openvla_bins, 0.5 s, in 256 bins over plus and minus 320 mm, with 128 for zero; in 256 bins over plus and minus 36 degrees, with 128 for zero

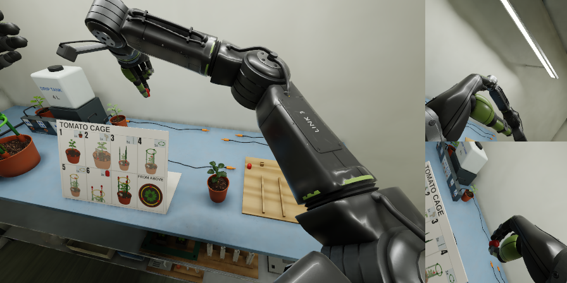R -210 -154 527, 17 64 75, -41 -64 64, 12, tips 15 33 124, 21 59 126, 3 62 128, -10 41 66, -21 39 60. L -253 -98 182, 98 -17 10, 20 85 -49, 96, tips 15 12 123, 21 -106 124, 4 -106 125, -13 -107 122, -28 -104 102. Base. Head -30 40. Camera 1422, 0 -77 -64

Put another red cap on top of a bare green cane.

105 124 118 128 111 115 0 128 128 128 128 128 128 128 128 128 128 128 128 128 128 128 128 128 128 128 128 128 255 128 128 128 128 128 128 128 128 128 128 128 128 128 128 128 128 128 128 128 128
